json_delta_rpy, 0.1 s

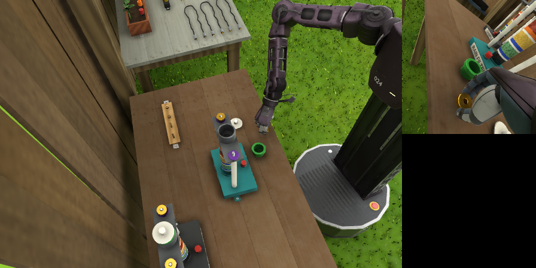R 396 -210 41, 0 0 -100, 80 60 0, 24, tips 13 20 104, 20 57 105, 5 56 105, -8 34 52, -17 33 47. Base. Camera 826 369 1099, -13 -54 -83, -91 39 -10

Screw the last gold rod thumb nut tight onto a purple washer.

{"arm": {"position": {"x": 9.5, "y": 10.3, "z": 17.0}, "rotation": {"roll": 0.0, "pitch": 0.0, "yaw": 1.6}, "grip": 0.11, "thumb": {"thumb_x": 0.1, "thumb_y": 1.2, "thumb_z": -0.2}, "ring": {"ring_x": 0.1, "ring_y": 0.0, "ring_z": -1.0}, "little": {"little_x": -0.4, "little_y": 0.0, "little_z": -1.2}}}
